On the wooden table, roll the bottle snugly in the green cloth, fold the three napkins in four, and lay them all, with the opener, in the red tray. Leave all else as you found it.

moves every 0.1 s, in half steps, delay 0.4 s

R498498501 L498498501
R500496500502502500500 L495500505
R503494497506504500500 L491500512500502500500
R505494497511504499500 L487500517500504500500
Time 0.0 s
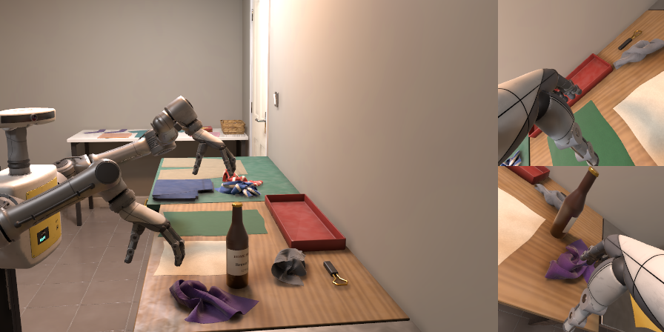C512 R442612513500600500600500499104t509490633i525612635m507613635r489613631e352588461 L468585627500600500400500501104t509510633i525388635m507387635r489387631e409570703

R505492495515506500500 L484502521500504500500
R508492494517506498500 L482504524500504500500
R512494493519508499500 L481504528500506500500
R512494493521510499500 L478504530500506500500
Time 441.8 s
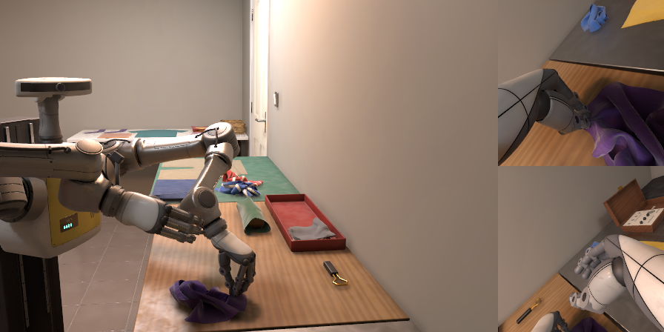C512 R468579483568547556563500422034t514526634i525576635m507576635r488576631e346535431 L492633515502600499409502541000t517460636i524448635m509447636r489449631e475556612

R499500506 L507432520500494500500t505463483e490460516
R500502510500498498500 L512430528500494500500t505463483e488460522
R501502513 L516428533502492500500t505463483e487462526
R502502515500500498500e517492504 L521426538502490500500t505463483e487464528
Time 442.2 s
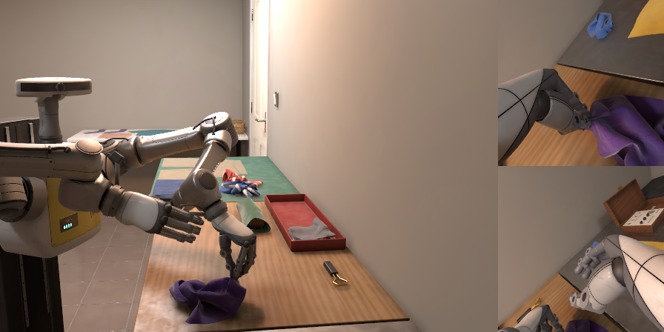C512 R468579483569547556563500422034t514526634i525576635m507576635r488576631e346535431 L492622517501600500408501540000t517460636i524448635m509447636r489449631e474547615

R504502517 L523424541500490500500t505463483e486464530
R503504521500500498500 L525422541500488500500t505463483e484464529
R503506521502500499500 L525424541501488502500t505463483e484466525
R505504520502500499500 L521424538501488502500t505463483e484468521
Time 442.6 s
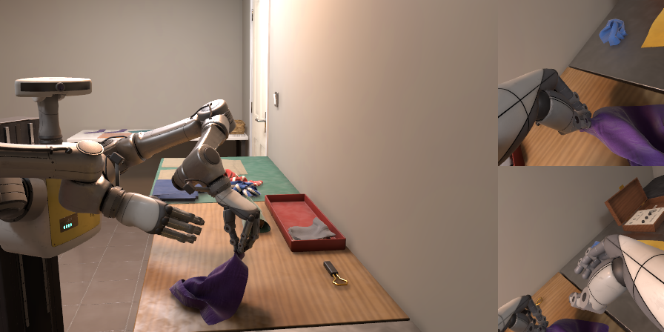C512 R468579484568546557564500423034t514526634i525576635m507576635r488576631e347535431 L495607522501600500406501535000t517460636i524448635m509447636r489449631e471538620

R505506522500500498500 L518426535500488500500t505463483e484468516
R504506526501500496500 L516428533501488502500t505463483
R507506529 L515424531501486502500t505463483
R511508532503500497500 L514426528501486502500t505463483
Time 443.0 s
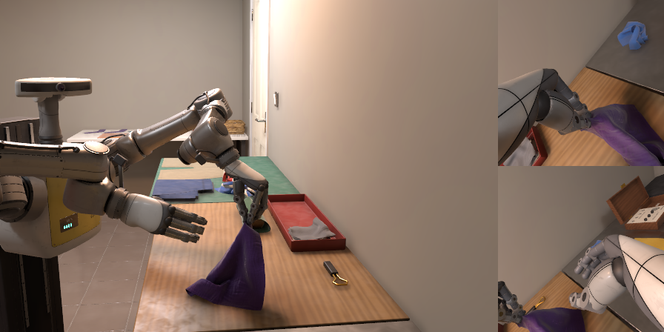C512 R469581488569545557564500423034t514526634i525576635m507576635r488576631e351534432 L501590531500600500404500527000t517460636i524448635m509447636r489449631e468529628

R511510538503500497500 L514428528501486504500t505464483
R511512538503502497500 L512430526500486506500t505464483
R512508536 L511436523501486504500t505464483e484476490
R510508533503500497500 L508444518501488504500t505463483e484478488
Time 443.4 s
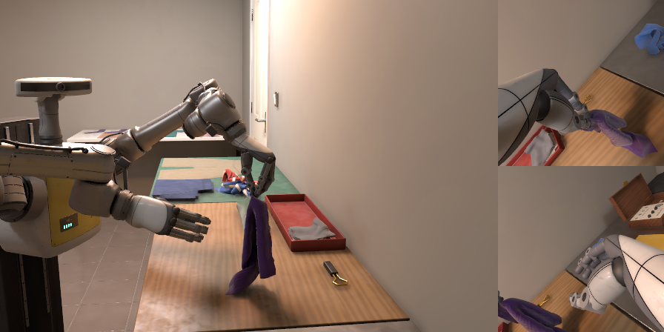C512 R471582493570543557564500423034t514526634i525576635m507576635r488576631e357533433 L505574538499600500402499517000t517460636i524448635m509447636r489449631e464522631

R507506531 L506452516501490504500t505463483
R506506524500500498500 L505460514501492502500t505463483
R507504522500500498500 L503468511501494502500t505464483
R504504517 L502478509500496502500t505464483
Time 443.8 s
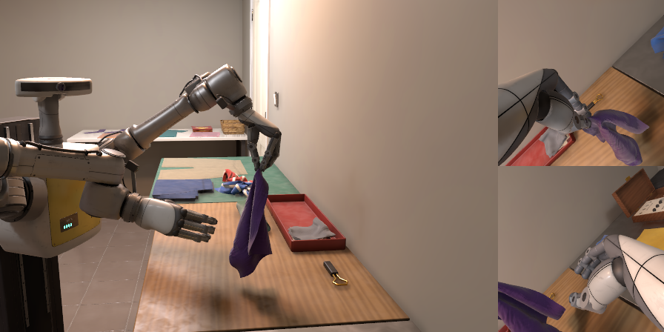C512 R474585500571540558563500422034t514526634i525576635m507576635r488576631e367534434 L508559543495600500400495507000t517460636i524448635m509447636r489449631e460517631

Lt505464483
Lt505464483
Lt505464483
Lt505464483
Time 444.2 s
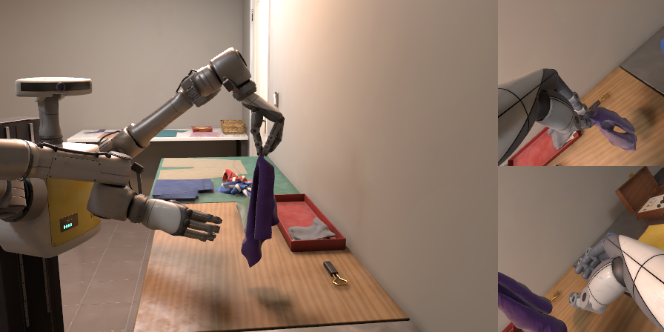C512 R476586506572538559563500423034t514526634i525576635m507576635r488576631e374535436 L509550545491600501400491501000t517459636i524448635m509447636r489449631e458514629

Lt505464483
Lt505464483
L499498504t505464483
Lt505464483
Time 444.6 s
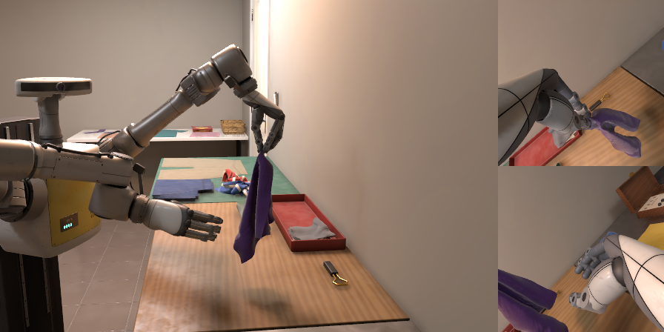C512 R476587506572538559563500423034t514526634i525576635m507576635r488576631e375535436 L509549546491600500400491500000t517459636i524448635m509447636r489449631e458514629

L499498504t505464483
Lt505464483
Lt505464483
Lt505464483
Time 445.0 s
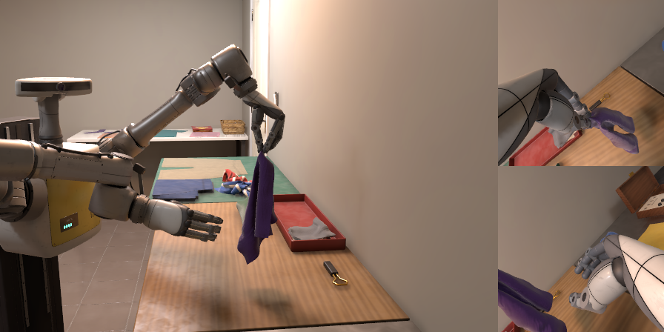C512 R477587506572538559563500423034t514526634i525576635m507576635r488576631e375535436 L509549546491600500400491500000t517459636i524448635m509447636r489449631e458514629

Lt505464483
Lt505464483
Lt505464483
Lt505464483
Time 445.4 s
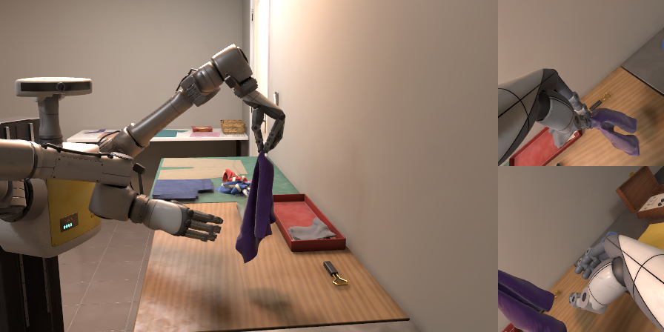C512 R477587506572538559563500423034t514526634i525576635m507576635r488576631e375535436 L510549546491600500400491500000t517459636i524448635m509447636r489449631e458514630

Lt505464483
Lt505464483
Lt505464483
Lt505464483
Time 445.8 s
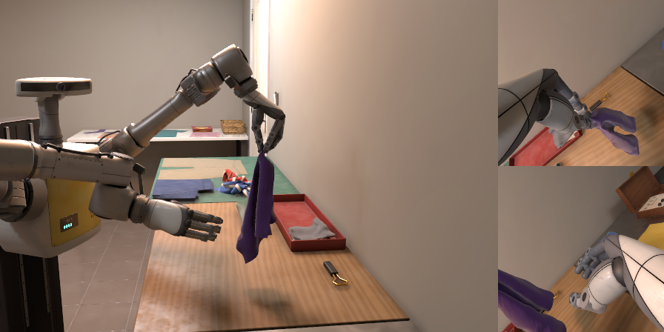C512 R477587506572538559563500423034t514526634i525576635m507576635r488576631e375535436 L510549546491600500400491500000t517459636i524448635m509447636r489449631e458514630

Lt505464483
Lt505464483
Lt505464483
Lt505464483
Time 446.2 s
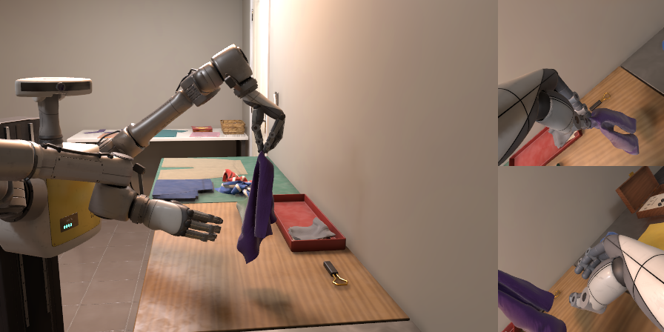C512 R477587506572538559563500423034t514526634i525576635m507576635r488576631e375535436 L510549546491600500400491500000t517459636i524448635m509447636r489449631e458514630

L497498503500502500500t505464483
R500498502500498498500 L497498503500508498500t505464483
R500500502500496498500 L497500503500512498500t505464483
R499500504 L497500503498516500500t505464483
R501500504500496500500 L497498505498520500500t505464483
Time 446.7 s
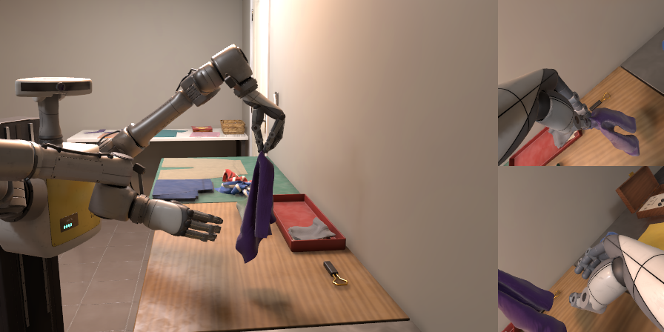C512 R477587506572538559563500423034t514526634i525576635m507576635r488576631e375535436 L510549546491600500400491500000t517459636i524448635m509447636r489449631e458514629

R501500504500494500500 L497498505499522498500t505464483
R500502502 L495498505499526498500t505464483
R500502502502496499500 L495498505500528498500t505464483
R501502504502492499500 L495498505500530500500t505464483e503510519
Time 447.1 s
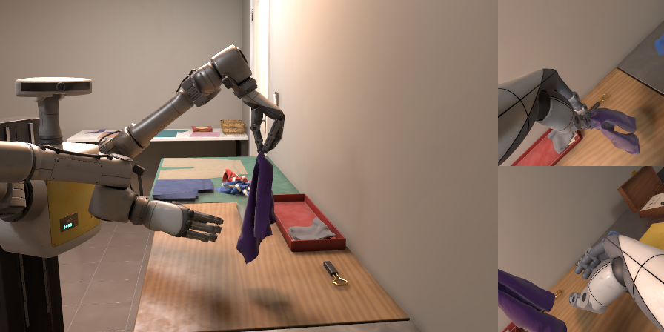C512 R477587506571537560565500424034t514526634i525576635m507576635r488576631e375536436 L509549546492600501401492508000t517459636i524448635m509447636r489449631e458514632

R501502502500492498500e500500500 L495500505498532500500t505464483
R501502502500494500500e502502500 L495500505499534498500t505464483
R501502504500494500500e501512496 L494498507499534498500t505463483
R501502502500492498500e498518493 L493498504498534500500t505464483
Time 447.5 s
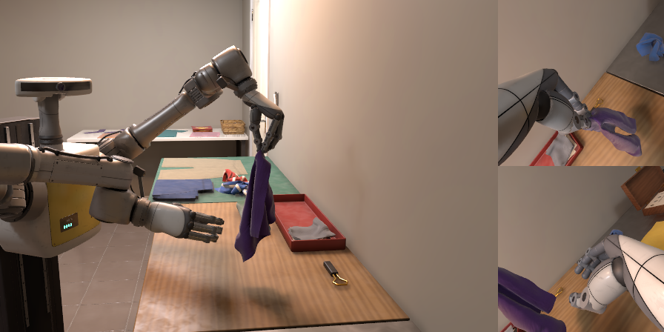C512 R477587507569536563567500426034t514526634i525576635m507576635r488576631e374537435 L509549547494600502404494527000t517459636i524448635m509447636r489449631e460517636

R501502502500492498500e498518491 L495500505498534500500t505464483
R501502504502492500500e498518491 L495498505498534500500t505464483
R501502504500494500500e501516494 L494498507498534500500t505464483
R501502502500494498500e500516494 L494500507498534500500t505464483
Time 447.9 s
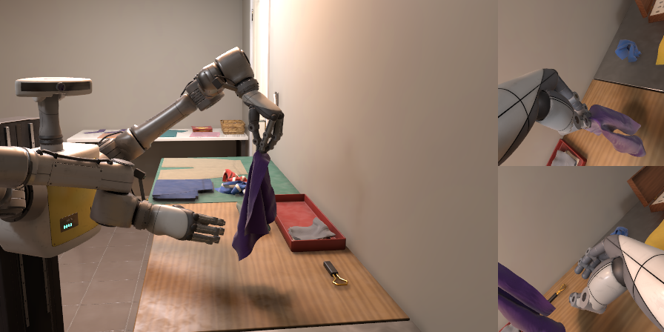C512 R478588507565536567571500430034t514526634i525576635m507576635r488576631e373538434 L508550547496600503414495551000t517459636i524448635m509447637r489449631e461519642

R501502502500492498500e500518494 L495500505498534500500t505464483
R501502502502492499500e500518494 L493500504498534500500t505464483
R500502502502492499500 L493498504498536500500t505464483
R500502502500492498500e498516493 L495498505500536502500t505464483
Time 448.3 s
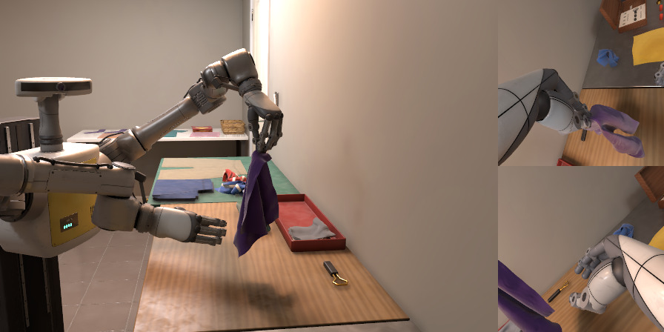C512 R478589508562535570575500434034t514526634i525576635m507576635r488576631e372541432 L507550548497600503430496571000t517459636i524448635m509447637r489449631e462522646

R501502502500492500500e500518494 L493498504500536502500t505464483
R501502502500492500500e503516497 L493500504500536500500t505464483
R501502504500492498500e503514497 L493500504498536500500t505464483
R501502504500492498500e503514497 L494500507498534501500t505464483
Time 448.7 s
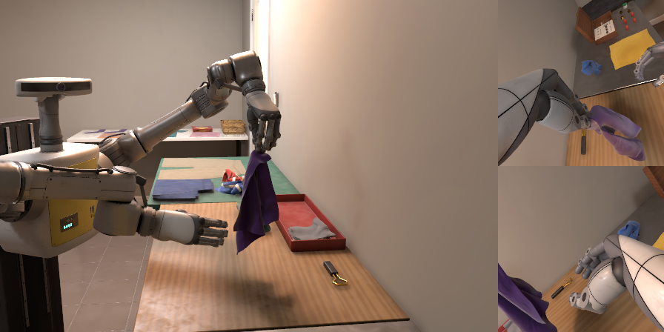C512 R479590508558534574579500439034t514526634i525576635m507576635r488576631e371544431 L506550548499600503452497587000t517459636i524448635m509447637r489449631e464526648

R501502502502492500500e503516497 L494500507500534502500t505464483
R501502502502492500500e503514497 L493500504500536500500t505464483
R501504502500492498500e505512497 L493500504500536500500t505464483
R501502504500492498500e505512497 L493500504500536500500t505464483
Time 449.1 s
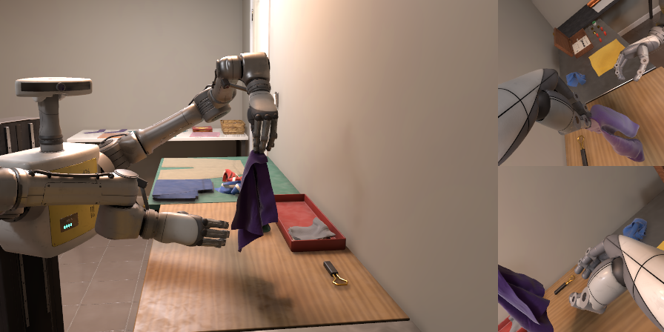C512 R479591509553533578583499444034t514526634i525576635m507576635r488576631e371547430 L505550549500600503477497597000t517459636i524448635m509447637r489449631e466530647

R501502502502492500500e506512500 L492500506498536501500t505464483
R501502502502492500500e506510500 L493500504498536501500t505464483
R501502504500492498500e506510500 L495498505500534500500t505464483
R501502502500494498500e506508500 L493500504500534500500t505464483
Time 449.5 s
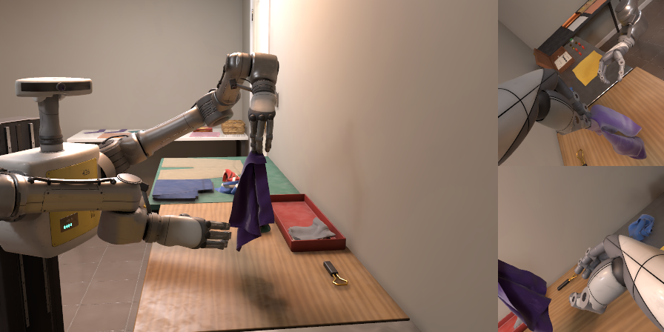C512 R480592509548532581586499449034t514526634i525576635m507576635r488576631e371550429 L504550550500600502504498600000t517459636i524448635m509446637r489449631e468533644

R501502502500494500500e506506500 L493500504500530500500t505464483
R501500504500494500500 L495500505500528500500t505464483
R499500504500494500500 L495500505500526500500t505464483
R500500502500494500500 L495500505500522500500t505464483
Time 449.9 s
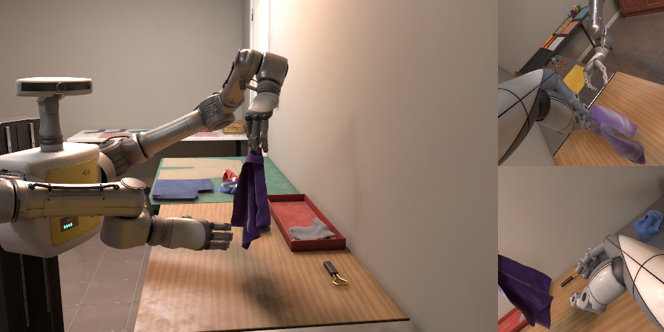C512 R480593510544531584589500454034t514526634i525576635m507576635r488576631e371552429 L503551550500600501531499595000t517459636i524448635m509446637r489449631e470536639

R501500502 L495498505500518502500t505464483
R499500504500496498500e508512500 L495500503500516502500t505464483
R500500502e506512500 L497500503500514500500t505464483
R500498502502498500500e508504502 L497498503500510500500t505464483
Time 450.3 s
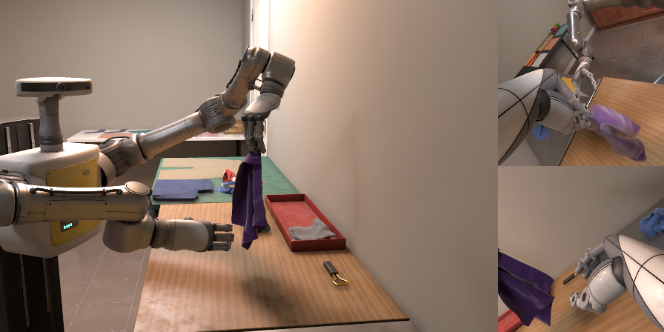C512 R480593510540531586591500458034t514526634i525576635m507576635r488576631e371552429 L502551551501600500551499586000t517459636i524448635m509446637r489449631e471537633

Re508502502 Lt505464483
Lt505464483
L497500503t505464483
Lt505464483
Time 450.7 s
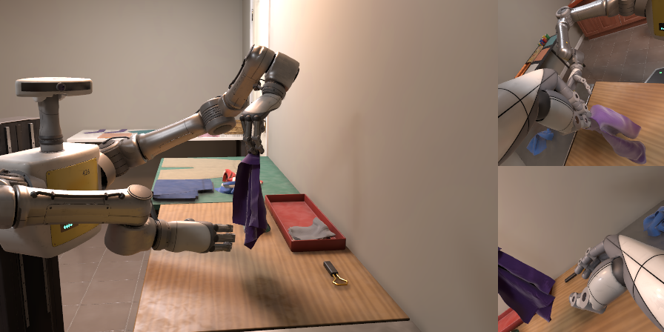C512 R481594510537531587592499461034t514526634i525576635m507576635r488576631e372553429 L502551551500600500562500579000t517459636i524448635m509446637r489449631e472538629

Lt505464483
Lt505464483
Lt505464483
Lt505464483
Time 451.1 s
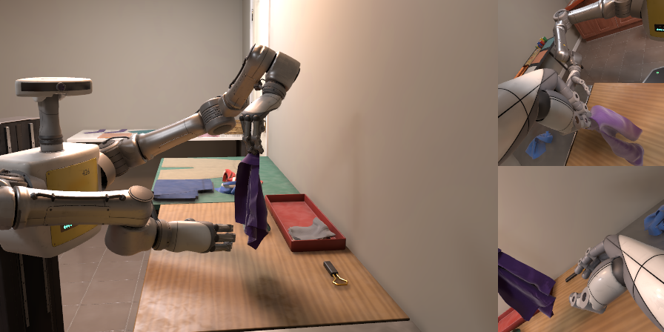C512 R481594510537530588592500461034t514526634i525576635m507576635r488576631e372554428 L502551551500600500563500577000t517459636i524448635m509446637r489449631e472538629

Lt505464483
Lt505464483
Lt505464483
Lt505464483
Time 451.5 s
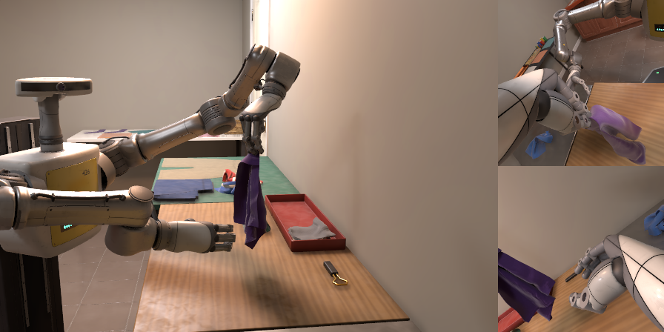C512 R481594510537530588592500461034t514526634i525576635m507576635r488576631e372554428 L502551551500600500563500577000t517459636i524448635m509446637r489449631e472538629

Lt505464483
Lt505464483
Lt505464483
Lt505464483
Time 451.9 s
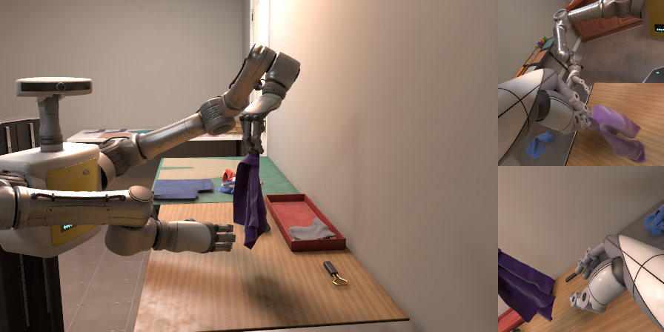C512 R481594510537530588592500461034t514526634i525576635m507576635r488576631e372554428 L502551551500600500563500577000t517459636i524448635m509446637r489449631e472538629

Lt505464483
Lt505464483
Lt505464483
Lt505464483
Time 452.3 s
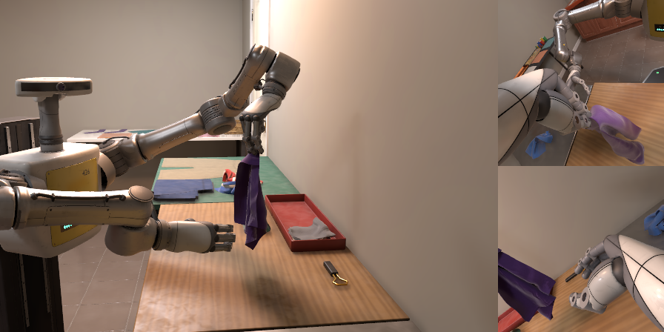C512 R481594510537530588592500461034t514526634i525576635m507576635r488576631e372554428 L502551551500600500563500577000t517459636i524448635m509446637r489449631e472538629

Lt505464483
R498500508500504500500 L499498498t505464483
R497502512502510500500 L500498492500498498500t505464483
R496502516501518502500e508558492 L501496486500494498500t505464483
R493502521503524503500e512562493 L502496482500492500500t505464483
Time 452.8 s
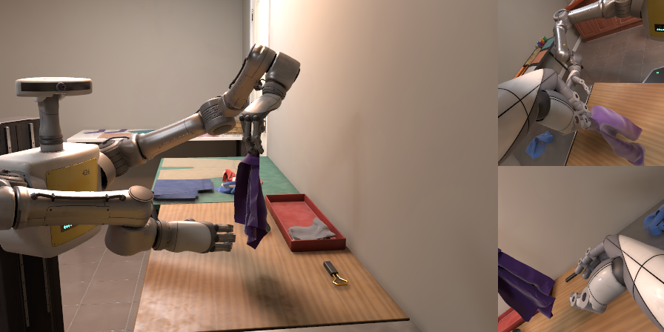C512 R481594510537530588592500461034t514526634i525576635m507576635r488576631e372554428 L502551551500600500563500577000t517459636i524448635m509446637r489449631e472538629

R492502525505526503500e523554500 L501496478500492500500t505464483
R493500527505528503500 L502496476498492500500t505464483
R495502528505530503500 L502494476498492500500t505464483
R495502530505532503500 L504496476500490500500t505464483
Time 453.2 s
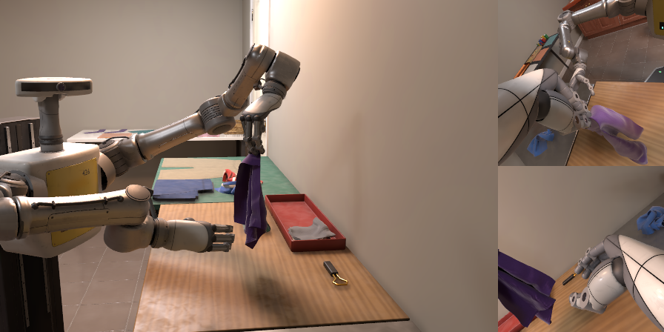C512 R481595512545530584588502452034t514526634i525576635m507576635r488576631e372560427 L502551548500600500561500579000t517459636i524448635m509446637r489449631e471537627

R495502530505532503500 L502496474500490498500t505464483
R495504530505530505500 L504496474499492498500t505464483
R496502532505530505500 L502496476498492500500t505464483
R496502532503532503500 L502496476500490500500t505464483
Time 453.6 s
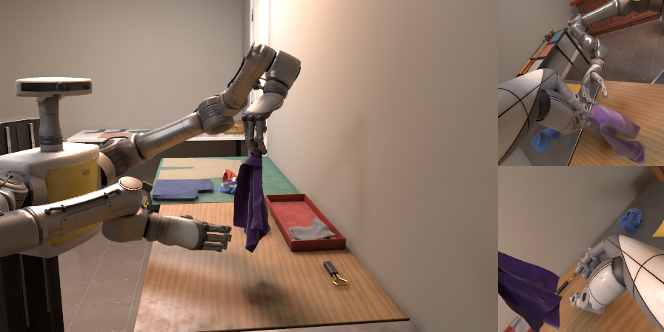C512 R480595517562528574575507434034t514526634i525576635m507576635r488576631e378570428 L503550542500600500556500583000t517459636i524448635m509446637r489449631e471536622

R496502532503532503500 L504496476500490498500t505464483
R496502532505530505500 L502496474500490498500t505464483e491490469
R496504532505530505500 L502496474498492500500t505464483e489490468
R496504532505530503500 L502494474498492500500t505464483
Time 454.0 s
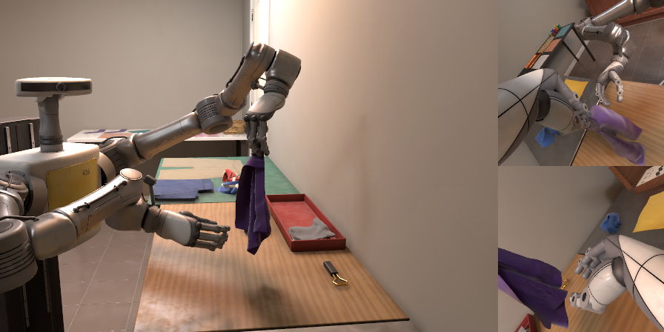C512 R480596522576528558558512419034t514526634i525576635m507576635r488576631e393577434 L504550536500600500550500587000t517459636i524448635m509447637r489449631e470535617

R497502530503528503500 L501496478500492500500t505464483
R498500526501524504500e555502561 L500498482500492500500t505464483
R498502524503518505500e543458550 L500496485499494498500t505464483
R498502518501514502500e535414542 L499496489499496498500t505464483e495500480
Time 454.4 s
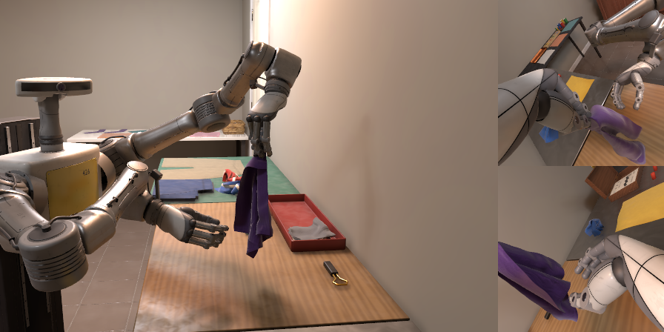C512 R480597527587528540537517409034t514526634i525576635m507576635r488576631e410581446 L506549530500600500544500590000t517459636i524448635m509447637r489449631e468533612

R498498510500510500500e520428528 Lt505464483
Re506472510 Lt505464483
Lt505464483
Lt505464483
